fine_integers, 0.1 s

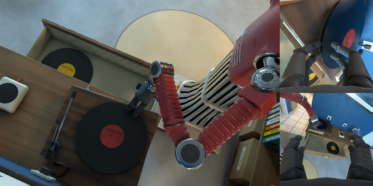R 445 -70 1270, 15 89 -42, 90 5 43, 126, tips 18 -74 147, 18 74 147, -18 74 147, -18 -74 147. L 421 440 894, 17 58 -80, 23 76 60, 24, tips 18 19 147, 18 -20 147, -18 -21 147, -18 19 147. Camera 386 754 1927, 4 -36 -93, -92 -38 11
44531,-7034,127000,-13494,-18786,-13237,12610,1842,-7382,14668,1842,7364,14674,-1842,7364,14674,-1842,-7363,14674,42114,44043,89357,4277,28629,9624,2360,1842,1946,14694,1842,-2014,14693,-1842,-2056,14702,-1842,1902,14672

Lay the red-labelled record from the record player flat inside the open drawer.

44507,-7020,127007,-13491,-18788,-13237,12610,1842,-7381,14669,1842,7362,14675,-1842,7362,14675,-1842,-7362,14674,42128,44149,90012,4241,28396,10127,2221,1842,1943,14698,1842,-1881,14593,-1842,-1882,14593,-1842,1932,14594
